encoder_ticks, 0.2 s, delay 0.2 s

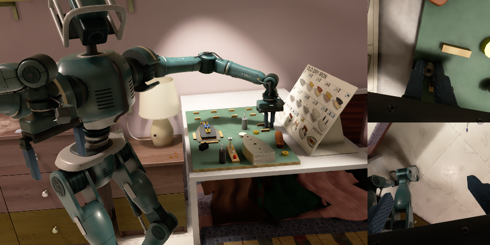R joints 10 107 10 123 -65 97 -145, 307 -370 275, 0 0 -100, 0 -100 0, 110. L joints 80 67 -97 57 -84 74 -64, 467 579 29, 0 0 -100, -80 -60 0, 15. Torso joints 387. Base. Camera 901 -714 603, -53 76 -38, 83 56 -6
2159,3263,2167,3451,1310,3154,398,110,2963,2812,939,2701,1088,2894,1323,15,387,0,0,2048

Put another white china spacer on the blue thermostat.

2160,3262,2166,3451,1310,3155,398,110,3030,2876,959,2807,1053,2971,1370,12,387,0,0,2048
